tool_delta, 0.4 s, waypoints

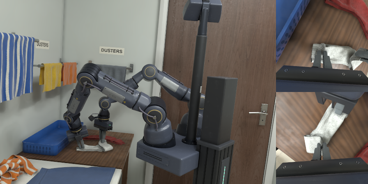R -172 500 1460, -1 100 0, -77 -1 64, 5. L -283 530 1421, 18 90 41, 92 -30 26, 6. Base. Camera 552, 1 13 99, 100 -8 0

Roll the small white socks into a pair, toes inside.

R493486473501500495495 L500497503500501496502 B500500500
